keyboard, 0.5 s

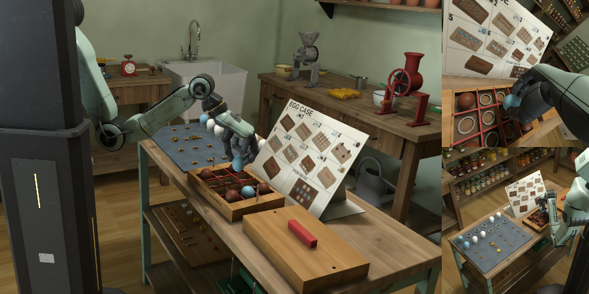R 77 539 1270, 0 100 1, 98 0 -22, 29, tips 19 33 148, 30 80 150, 8 81 150, -13 52 68. Base. Camera 674, 1 37 93, 100 -4 0

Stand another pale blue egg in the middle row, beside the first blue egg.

> d1 f35 s23 e2 x15 thumb 1 0 0
